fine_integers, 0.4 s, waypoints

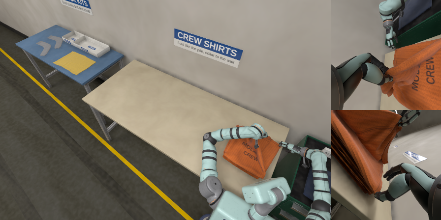R 700 -56 105, 30 36 -88, 2 92 38, 45, tips 13 11 104, 17 68 105, 3 69 105. L 569 130 247, 21 23 -95, -74 68 0, 0, tips 11 -29 105, 18 -40 105, 3 -42 106. Base. Camera -272 210 1317, 50 39 -77, 58 -81 -3
70021,-5589,10502,1113,27947,5523,4511,1253,1102,10413,1748,6812,10522,321,6933,10489,56878,13036,24698,-11456,26110,1856,0,1112,-2891,10486,1774,-4014,10486,253,-4183,10640,0,0,0

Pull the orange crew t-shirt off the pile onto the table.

71184,-4059,6307,180,27818,6416,4583,1253,984,10413,1749,6845,10522,320,6910,10464,56866,13037,24716,-11462,26108,1851,54,1657,-6276,8788,1492,-2038,9376,471,-2957,9906,0,3,1
